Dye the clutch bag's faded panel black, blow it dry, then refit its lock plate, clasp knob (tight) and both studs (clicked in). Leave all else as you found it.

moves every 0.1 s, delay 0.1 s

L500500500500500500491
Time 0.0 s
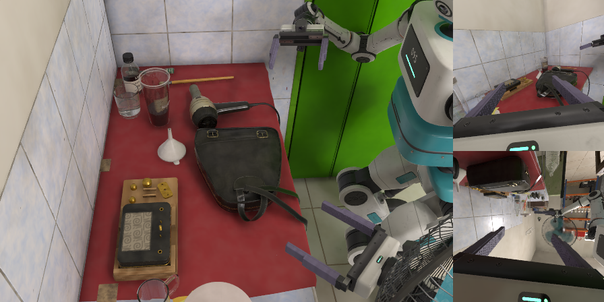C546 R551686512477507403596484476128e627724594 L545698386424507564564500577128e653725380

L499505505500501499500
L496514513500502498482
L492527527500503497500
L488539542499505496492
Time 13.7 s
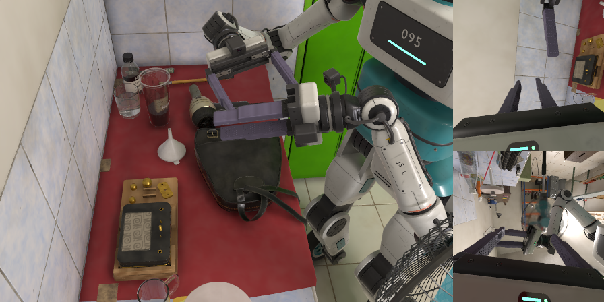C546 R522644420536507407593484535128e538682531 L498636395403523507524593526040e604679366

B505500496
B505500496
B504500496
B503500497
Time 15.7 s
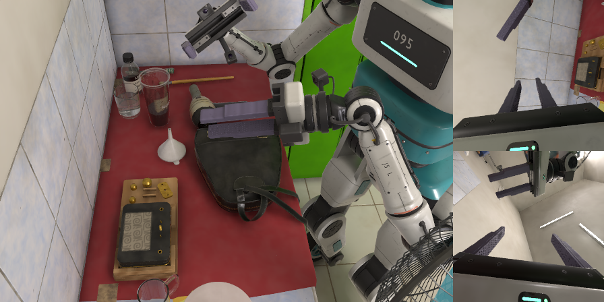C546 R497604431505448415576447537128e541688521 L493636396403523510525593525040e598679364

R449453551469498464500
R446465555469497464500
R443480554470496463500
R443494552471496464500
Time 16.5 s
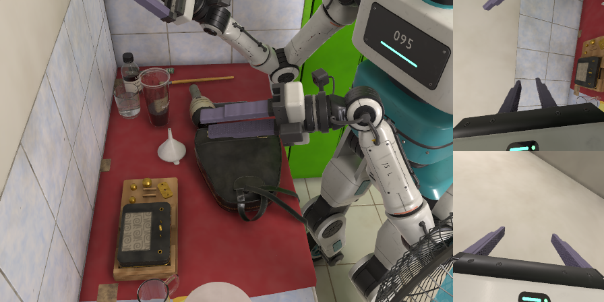C546 R451592473434431470509453588128e543690518 L493636396403523510525593525040e598679364

R463560549492511473500
R471563553494513475500
R479565556496514476500e520500523
R486566558497515477500e521499522
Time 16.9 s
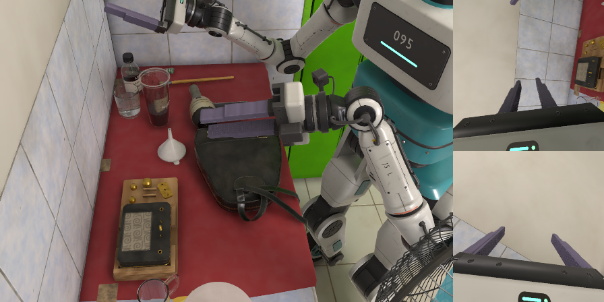C546 R436619495408461490506461592128e549690530 L493636396403523510525593525040e598679364

R494566559497515478500e522500519
R501565558497514478500
R508564558498514478500
R514564558499514477500
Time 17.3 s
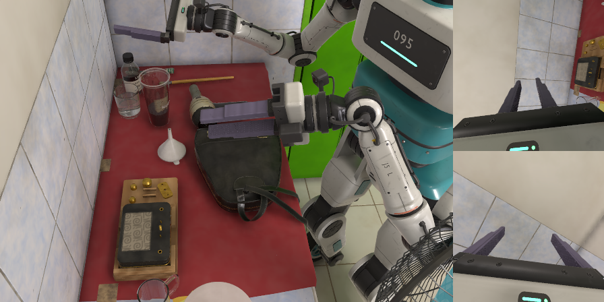C546 R434647520401493511513462592128e559690539 L493636396403523510525593525040e598679364

R522563557499514477500
R529561557499513477500e524494518
R536557557499513477500e525491520
R542550557499513477500
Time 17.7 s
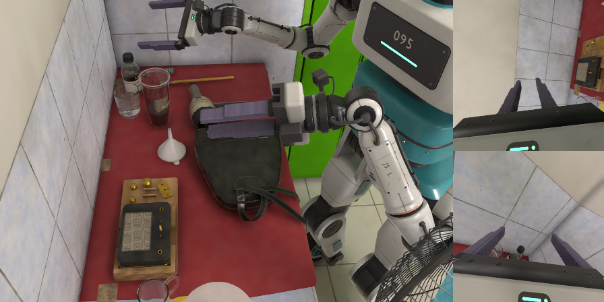C546 R445675546409527530517458589128e570688547 L493636396403523510525593525040e598679364

R548542554499511476500
R554538549498509475500
R561539535495506473500
R566543519492503471500
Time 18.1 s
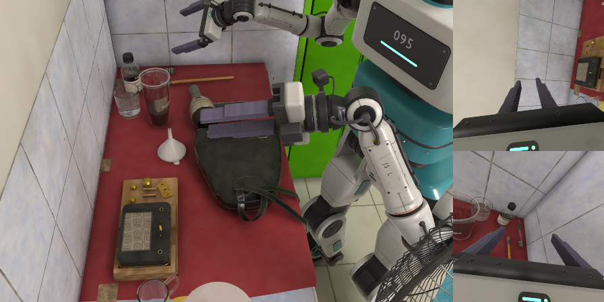C546 R468694568430558541514454588128e582683555 L493636397403523510525593525040e598679364

R567540505490499470500
R564533495488496472500e519485511
R550521492490495479500e514488509
R533512492493496486500
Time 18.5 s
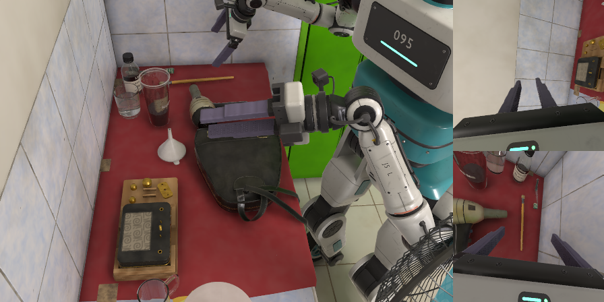C546 R496709569459587528494467594128e593677560 L493636397403523510525593525040e598679364

R516505495
R504501498499500497500
R500500500500500499500
hold
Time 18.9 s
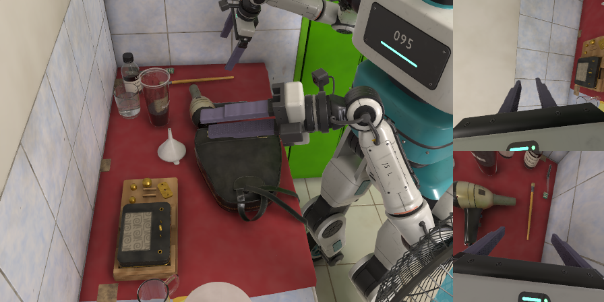C546 R502711568467591523489472595128e595675561 L493636396403523510525593525040e598679364

hold
hold
hold
hold
hold
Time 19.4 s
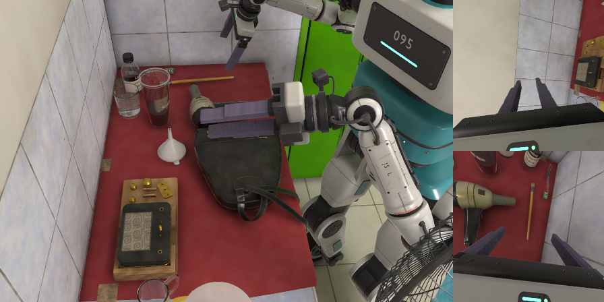C546 R502711568467591523489472595128e595675561 L493636396403523510525593525040e598679364

hold
R495505502498500498487
R490512505496500494460
R483521509493500489460
